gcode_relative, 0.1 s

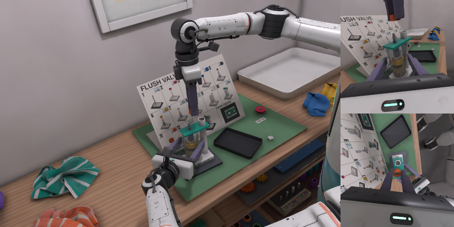R 523 -45 244, 0 0 -100, -66 75 0, 27. L 533 -15 115, 14 -97 -20, -99 -15 0, 75. Base. Camera 163 523 682, 53 -65 -55, -83 -54 -15

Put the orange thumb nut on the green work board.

T1 G91 G1 X-6.5 Y-18.4 Z-4.0 A-0.1 B0.0 C-3.9 S0.1
T2 G91 G1 X-0.1 Y0.7 Z0.0
